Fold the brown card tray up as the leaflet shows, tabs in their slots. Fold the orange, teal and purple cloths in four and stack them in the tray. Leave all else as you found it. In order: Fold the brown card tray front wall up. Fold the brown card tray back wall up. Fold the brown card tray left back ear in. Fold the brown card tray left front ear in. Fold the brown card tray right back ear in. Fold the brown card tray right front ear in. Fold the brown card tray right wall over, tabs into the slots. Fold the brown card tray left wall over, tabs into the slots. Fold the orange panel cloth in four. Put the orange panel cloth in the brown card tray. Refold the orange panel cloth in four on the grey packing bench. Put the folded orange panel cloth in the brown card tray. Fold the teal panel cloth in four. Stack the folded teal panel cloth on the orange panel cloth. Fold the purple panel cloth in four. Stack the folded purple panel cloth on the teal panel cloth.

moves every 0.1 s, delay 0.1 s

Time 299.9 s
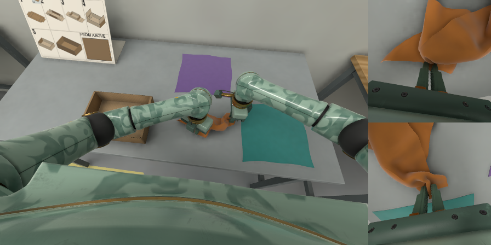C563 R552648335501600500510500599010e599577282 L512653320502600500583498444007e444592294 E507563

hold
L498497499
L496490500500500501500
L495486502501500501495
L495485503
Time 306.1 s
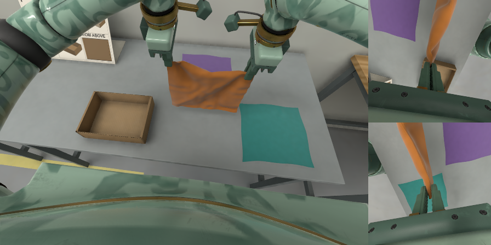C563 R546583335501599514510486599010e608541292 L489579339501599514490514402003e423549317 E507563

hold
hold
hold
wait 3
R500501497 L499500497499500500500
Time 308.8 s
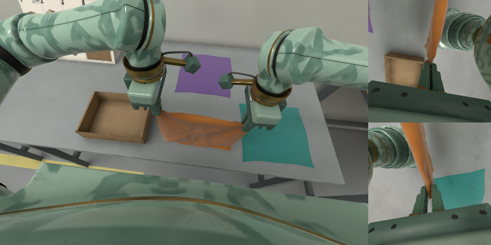C563 R542596300500600493510507599010e613546287 L483587304499600493490493401003e414549315 E507563

R499508486496500500500 L498506486496501500500
R499508490497500500500 L498506490496500500500
R499507494497500501500 L498506494497500500500
R500507500497500501500 L500507501497500500500
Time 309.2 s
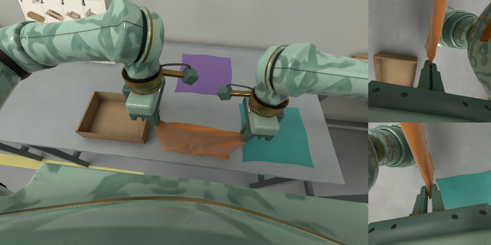C563 R542600294499599488510512599010e613549286 L482590298499599487490487401003e413551314 E507563

R501507506498500500500 L501507508e501510497
R501507512 L502508516499500501500e502510498
R502507516499500500500 L502509520499500501500
R502507518 L502509522499500500500
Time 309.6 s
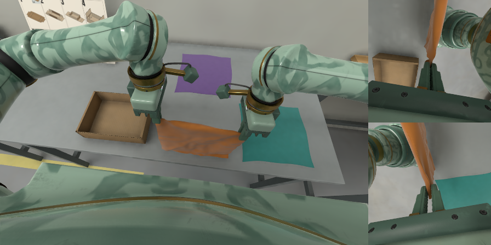C563 R542603298499599484510516598010e613551286 L483594303498599484490484402003e413555313 E507563

R502507518499500500500 L503509523499500500500
R502508518 L503510523
R502509518e495509501 L502511523
R502509518 L502511523
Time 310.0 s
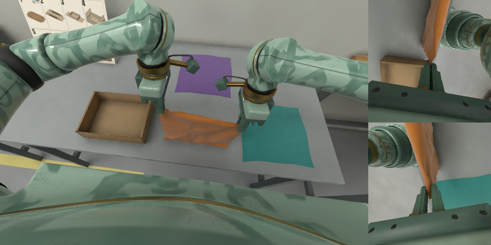C563 R543607306499598483510518598010e611553287 L484598313497598482490482402003e415558312 E507563

R502509518 L503512523e507513497
R502510518 L503513522e508514497
R502511517 L503513521e508512497
R501511516 L502513520
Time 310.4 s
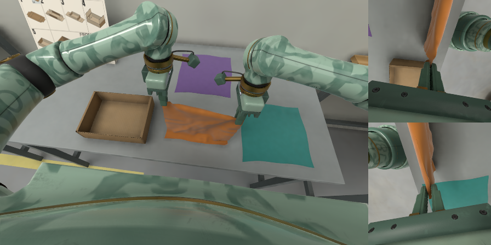C563 R544611314499598482510518598010e608557288 L485604323498598482490482402003e418563311 E507563

R501511515502500500500 L502514519
R502513514 L502515518502500499500
R502513513502500500500 L502516517
R501513512 L502517517502500500500
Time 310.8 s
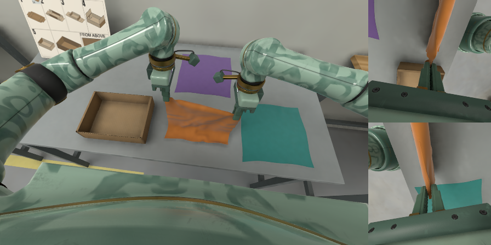C563 R545617321499599484510516598010e606560288 L485611332498599483490483402003e422568310 E507563

R501513513502500500500 L502517516502500500500
R501514513 L503517515
R501514512502500500500 L502517515503500500500e512515494
R502514512 L502518516
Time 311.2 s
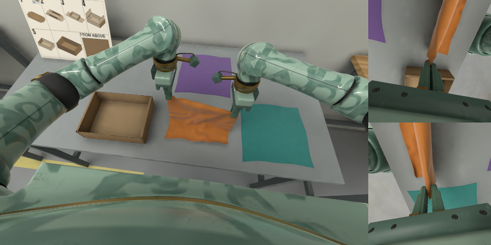C563 R545623327499599485510515598010e603564289 L486619339498599484489484402003e426573309 E507563

R502515511503500500500 L502519516503499499500
R501516512503500500500 L502520516503499499500
R501516512503500499500 L502520515504500499500
R501516511503500500500 L502520515
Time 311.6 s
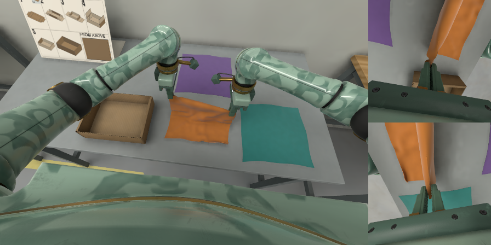C563 R546630332499599488510512599010e600567289 L487627346499599487490487401003e432578306 E507563

R501516511503500500500 L502520514503500500500
R501515509503500500500 L502518513504500500500
R501514508503500500500 L502517511
R501513507503500500500 L502516509503500499500
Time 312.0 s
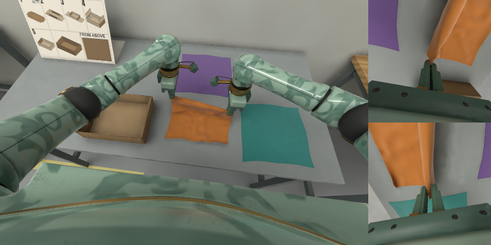C563 R546637337499600492510508599010e596571288 L487636351499600491490491401003e437581305 E507563

R500512507 L502515509503500499500
R500511506502500499500 L501514509503500500500
R501511506503500499500 L501513508503500500500
R501510505503500500500 L501513507
